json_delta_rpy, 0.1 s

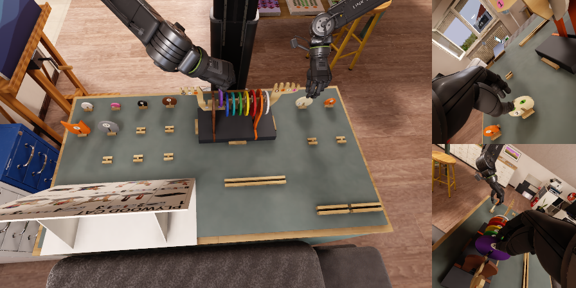R 501 -58 234, -23 4 -97, -5 100 5, 1, tips 12 33 105, 21 46 106, 5 47 105, -9 35 47, -18 35 43. L 398 248 87, 18 2 -98, -98 -9 -19, 16, tips 13 -25 105, 20 -53 106, 5 -53 106, -8 -34 55, -19 -34 49. Base. Camera 931 -64 710, -46 0 -89, -3 100 1

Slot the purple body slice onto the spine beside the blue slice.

{"right": {"position": {"x": -0.3, "y": 0.1, "z": -2.1}, "grip": 0.00}}
